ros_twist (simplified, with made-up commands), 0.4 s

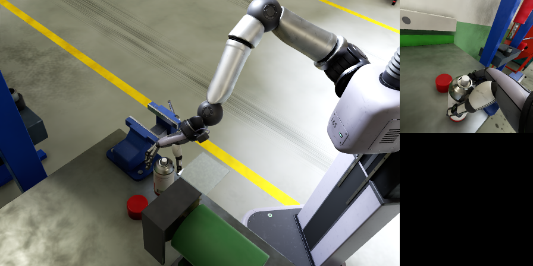R 594 6 901, 19 57 -80, 95 -32 -1, 75, tips 13 -4 105, 18 83 106, 3 84 105, -10 84 102. Camera 637 536 1652, -16 -65 -74, -99 14 9

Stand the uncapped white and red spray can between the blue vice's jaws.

twist: {linear: {x: 0.002, y: 0.000, z: -0.005}, angular: {x: 0.00, y: 0.00, z: 0.00}}
gripper: {position: 0.062}
thumb: {thumb_x: 0.000, thumb_y: 0.014, thumb_z: -0.001}
index: {index_x: 0.000, index_y: -0.013, index_z: 0.000}
middle: {middle_x: 0.000, middle_y: -0.015, middle_z: 0.000}
ring: {ring_x: 0.000, ring_y: -0.016, ring_z: 0.000}
